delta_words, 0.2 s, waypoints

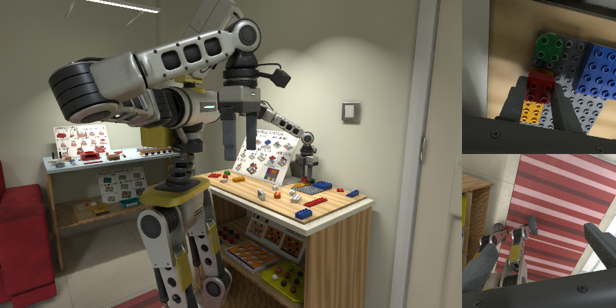R 20 91 543, 0 100 0, -38 0 -92, 110. L 381 386 1367, 0 100 0, 58 0 -81, 30. Base. Camera 442, 0 18 98, 100 2 0

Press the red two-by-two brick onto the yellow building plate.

R left 1 near 1 L down 1 near 1 cw 1 close 10 B501500500
